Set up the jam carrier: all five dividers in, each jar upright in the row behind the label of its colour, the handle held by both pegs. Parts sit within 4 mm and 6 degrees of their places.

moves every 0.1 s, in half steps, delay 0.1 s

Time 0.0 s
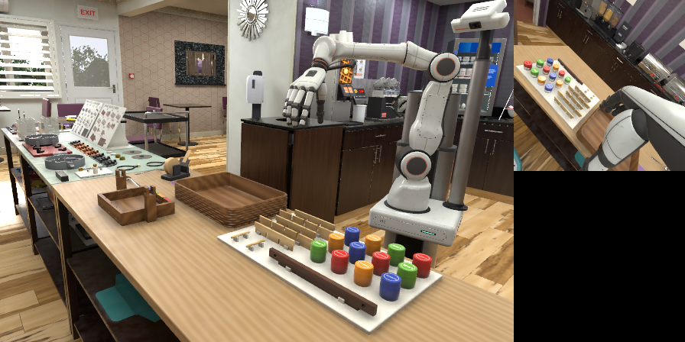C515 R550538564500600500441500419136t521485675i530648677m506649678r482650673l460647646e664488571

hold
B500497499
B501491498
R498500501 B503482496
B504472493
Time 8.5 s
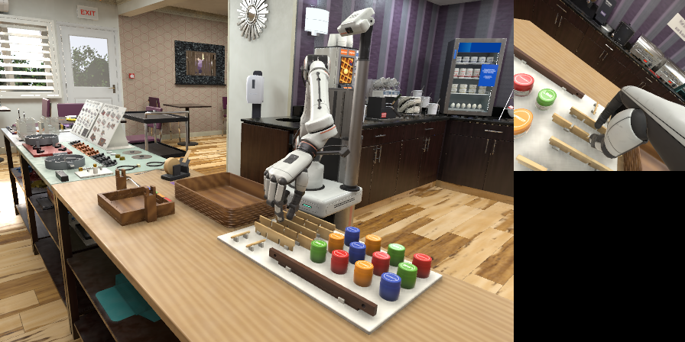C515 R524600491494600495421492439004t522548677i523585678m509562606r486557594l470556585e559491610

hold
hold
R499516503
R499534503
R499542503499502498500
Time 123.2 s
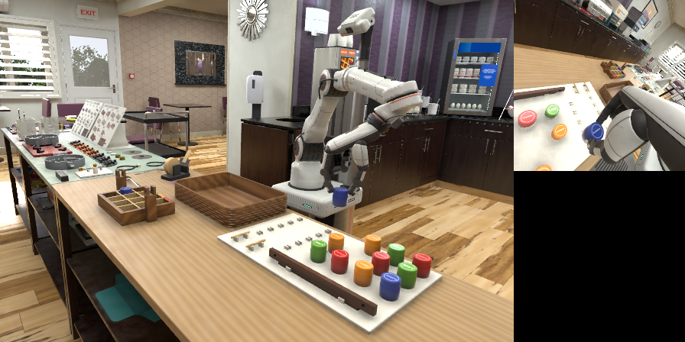C515 R557574490500600499405501530021t521537676i522595678m509564589r486561579l468560572e570502587

R389478557501508502500
R386486559501508502500
R389494559501508502500
R387496558502510503500
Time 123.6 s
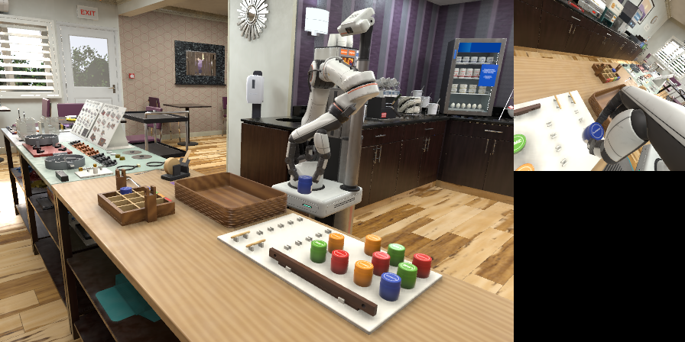C515 R532571502501600498406501535021t521537676i522595678m509564589r486561579l468560572e562495599

R387498558502510503500
R384498560501510502500
R386498559501510502500
R387498558499510503500
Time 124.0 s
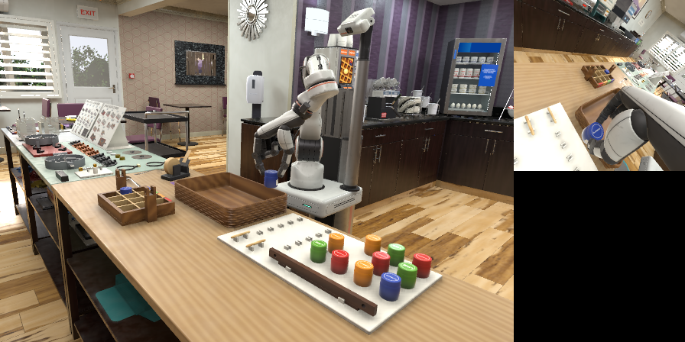C515 R507571514501600499409501541021t521537676i522595678m509564589r486561579l468560572e557492606

R387500558499510503500
R386498559502510503500
R384498560502510503500
R385498557499510503500
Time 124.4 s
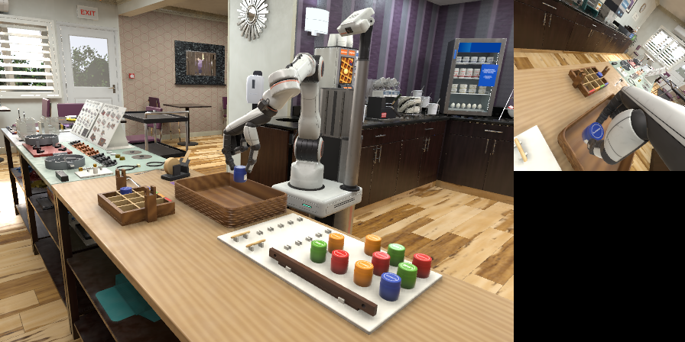C515 R483571526501600499412501548021t521537676i522595678m509564589r486561579l468560572e552492610

R385498557499510503500
R386498559500510504500
R387498558500510504500
R386498556500510504500
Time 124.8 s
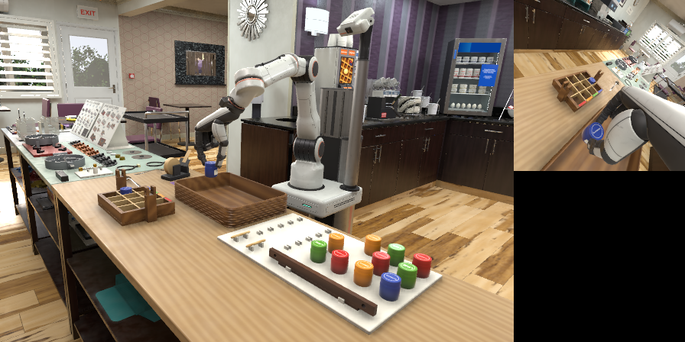C515 R458571538501600499416501554021t521537676i522595678m509564589r486561579l468560572e545493611

R386498556499510503500t502514497i501488498
R386500556499510503500
R386500559500510504500
R385504557500508504500t502512497
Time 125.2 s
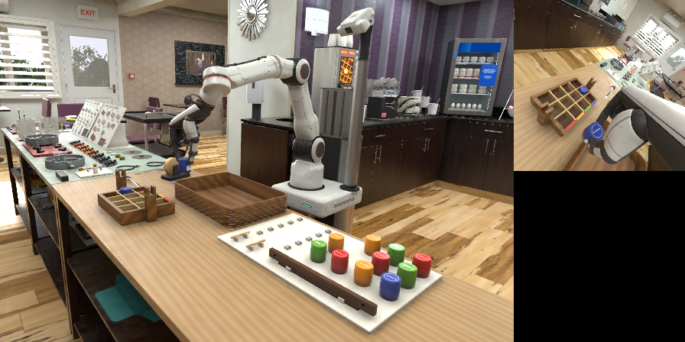C515 R432571550500600498420501560020t522538676i521595678m509564589r486561579l468560572e535496608

R390510554499508503500t501510497i501490497
R389516557499508503500t501508498i501491498
R391524555500506504500i501492498
R399536550500506504500t501510498i502490498
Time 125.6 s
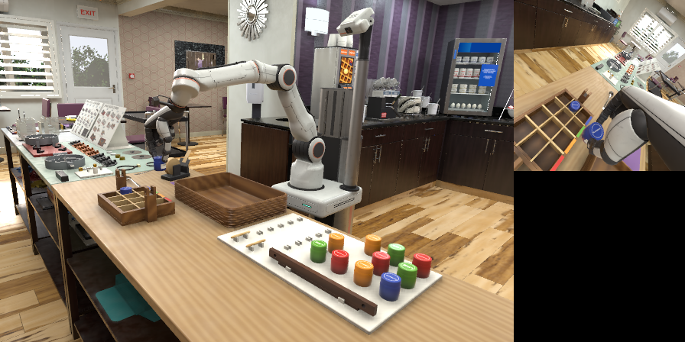C515 R409575562501600498423501564021t522537676i521595678m509564589r486561579l468560572e521503606

R410548544500506504500t501511498i502489498
R433554532499504503500t501512497i502487497
R457556522499504503500t500512497
R477550512
